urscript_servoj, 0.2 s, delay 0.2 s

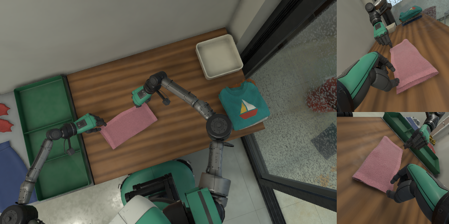R joints 96 35 -101 68 130 -67 -81, 560 -110 41, -1 1 -100, -21 98 2, 10, tips 15 29 125, 15 65 126, 6 44 74, -10 40 66, -21 39 60. L joints 79 55 -84 91 131 -50 -59, 510 117 54, -12 -33 -94, -30 91 -29, 11, tips 15 -28 124, 15 -65 125, 6 -44 75, -10 -40 66, -21 -39 59. Torso joints 203. Base. Camera 301 -155 1164, 16 -5 -99, -32 -95 0
servoj([1.6677, 0.6027, -1.7591, 1.1810, 2.2775, -1.1610, -1.4212]) # right
rq_move(228) # right
set_thumb([0.015, 0.029, 0.125]) # right
set_index([0.015, 0.065, 0.126]) # right
set_middle([0.006, 0.044, 0.074]) # right
set_ring([-0.010, 0.040, 0.066]) # right
set_little([-0.021, 0.039, 0.060]) # right
servoj([1.3772, 0.9661, -1.4584, 1.5835, 2.2782, -0.8726, -1.0221]) # left
rq_move(226) # left
set_thumb([0.015, -0.028, 0.124]) # left
set_index([0.015, -0.065, 0.125]) # left
set_middle([0.006, -0.044, 0.075]) # left
set_ring([-0.010, -0.040, 0.066]) # left
set_little([-0.021, -0.039, 0.059]) # left
set_torso([0.203])
set_base([0.000, 0.000, 0.0000])

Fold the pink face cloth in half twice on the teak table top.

servoj([1.7010, 0.6798, -1.7647, 1.3702, 2.2247, -1.0917, -1.3341]) # right
rq_move(130) # right
set_thumb([0.015, 0.003, 0.125]) # right
set_index([0.015, 0.090, 0.126]) # right
set_middle([0.006, 0.043, 0.074]) # right
servoj([1.4437, 0.9116, -1.5009, 1.5919, 2.1624, -0.8619, -0.9186]) # left
rq_move(129) # left
set_thumb([0.015, -0.003, 0.124]) # left
set_index([0.015, -0.090, 0.126]) # left
set_middle([0.006, -0.043, 0.075]) # left
set_little([-0.021, -0.039, 0.060]) # left
set_base([0.000, 0.000, 0.0003])
